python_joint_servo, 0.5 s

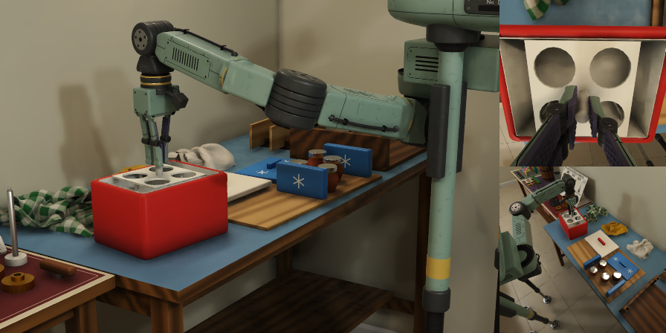R joints -86 103 78 83 -101 -103 -1, 634 384 179, 0 0 -100, 2 -100 0, 13. Torso joints 608. Base. Camera -694 1450 596, 68 -69 -25, -71 -70 -2
arm.servo_j([-1.499, 1.797, 1.358, 1.445, -1.770, -1.804, -0.016])
arm.gripper.move(0.013)
torso.move(0.608)
base.move(0.000, 0.000, 0.000)

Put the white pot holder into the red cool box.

arm.servo_j([-1.529, 1.702, 1.454, 1.532, -1.695, -1.690, -0.042])
arm.gripper.move(0.009)
